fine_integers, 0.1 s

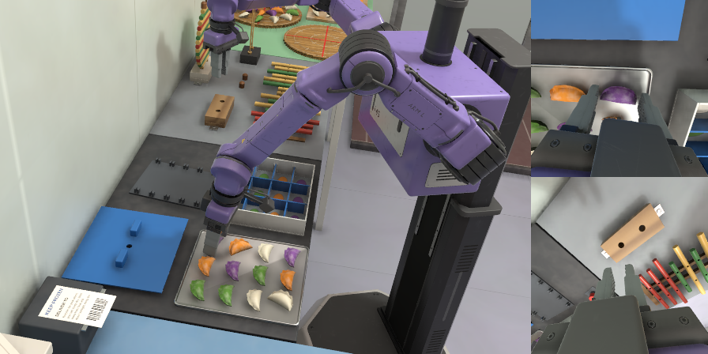R 440 -440 162, 0 0 -100, -77 -64 0, 18. L 531 105 24, 12 -7 -99, -49 -87 0, 59. Base. Camera 726 1117 926, -23 -79 -57, -97 22 9
44035,-44023,16212,28419,-13350,-5,1813,53055,10504,2398,29921,-7903,2108,5900,0,0,0

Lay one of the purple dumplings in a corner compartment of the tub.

44009,-44031,16214,28421,-13351,-4,1813,53086,10491,2088,29923,-7906,2122,5900,-15,0,4
